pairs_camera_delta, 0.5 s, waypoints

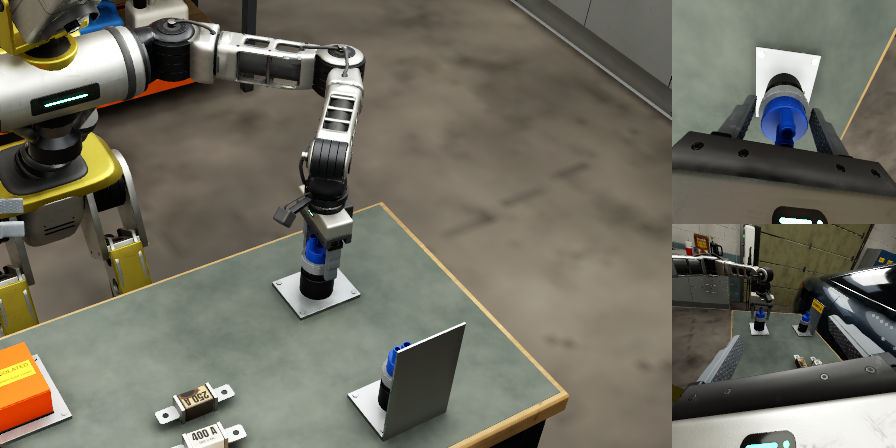R -444 -10 1548, 96 -4 27, 27 28 -92, 110. L -27 56 1867, -8 74 66, -44 -62 65, 69. Base. Camera 1349, 8 -75 -66

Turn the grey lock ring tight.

R: position x=+0 y=+0 z=+0 | L: position x=+0 y=+0 z=+0 rotation rx=+4.8 ry=-46.0 rz=-40.4 | base forward=+0 left=+0 turn_left=+0.0
